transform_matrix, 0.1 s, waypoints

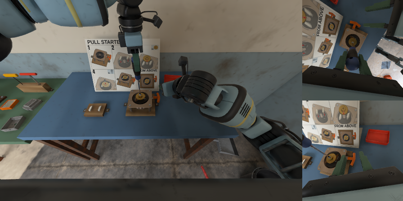R 560 -69 156, 73 29 -62, 36 -93 0, 40. L 568 56 257, 1 -1 -100, -98 -18 -1, 33. Base. Head 0 50. Camera 203 0 472, 64 0 -76, 0 -100 0
right matrix: 0.573 0.365 0.734 0.560 0.226 -0.931 0.286 -0.069 0.788 0.002 -0.616 0.156; gripper: 0.040
left matrix: 0.178 -0.984 0.009 0.568 -0.984 -0.178 -0.006 0.056 0.008 -0.008 -1.000 0.257; gripper: 0.033
base: 0.000 0.000 0.000
head: -0.001 0.871

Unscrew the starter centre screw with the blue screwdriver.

right matrix: 0.571 0.368 0.734 0.560 0.230 -0.930 0.287 -0.069 0.788 0.005 -0.615 0.156
left matrix: 0.166 -0.986 0.002 0.567 -0.986 -0.166 -0.007 0.056 0.007 -0.001 -1.000 0.261; gripper: 0.024
base: 0.000 0.000 0.001
head: 0.006 0.862
